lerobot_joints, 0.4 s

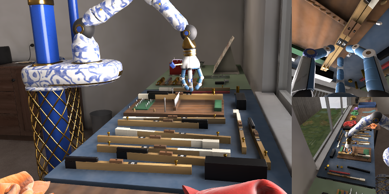R joints 1 53 -8 85 8 40 -101, 603 -59 851, 4 -2 -100, 1 100 -2, 33, tips 0 -25 147, 21 12 147, -21 12 147. Torso joints 584. Base. Camera 715 -1439 1137, -23 95 -23, 97 22 -5
{"j1.pos": 0.5, "j2.pos": 53.2, "j3.pos": -7.7, "j4.pos": 84.9, "j5.pos": 7.9, "j6.pos": 39.7, "j7.pos": -100.7, "grip.pos": 23, "thumb_x.pos": 0.0, "thumb_y.pos": -24.8, "thumb_z.pos": 146.8, "index_x.pos": 20.7, "index_y.pos": 12.4, "index_z.pos": 146.6, "middle_x.pos": -21.1, "middle_y.pos": 12.4, "middle_z.pos": 146.7, "t1.pos": 583.9, "forward.pos": 0.0, "left.pos": 0.0, "turn_left.pos": 0.0}

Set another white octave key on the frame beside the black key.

{"j1.pos": -9.4, "j2.pos": 54.4, "j3.pos": -7.8, "j4.pos": 81.0, "j5.pos": 7.3, "j6.pos": 43.7, "j7.pos": -90.1, "grip.pos": 24, "thumb_x.pos": 0.0, "thumb_y.pos": -25.2, "thumb_z.pos": 146.6, "index_x.pos": 21.6, "index_y.pos": 13.0, "index_z.pos": 147.0, "middle_x.pos": -21.3, "middle_y.pos": 12.4, "middle_z.pos": 146.8, "t1.pos": 583.8, "forward.pos": -0.2, "left.pos": -0.1, "turn_left.pos": 0.0}
